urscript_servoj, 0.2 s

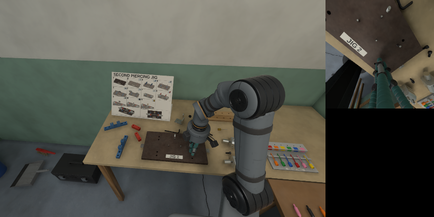R joints 21 -45 16 130 -10 40 -77, 453 57 44, -1 0 -100, 100 1 -1, 6. Torso joints 668. Base. Camera 24 176 710, 75 7 -66, 9 -100 0
servoj([0.3651, -0.7859, 0.2778, 2.2654, -0.1687, 0.7027, -1.3468])
rq_move(242)
set_torso([0.668])
set_base([0.000, 0.000, 0.0000])

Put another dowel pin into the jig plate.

servoj([0.3669, -0.7879, 0.2959, 2.2735, -0.1595, 0.6703, -1.3387])
rq_move(255)
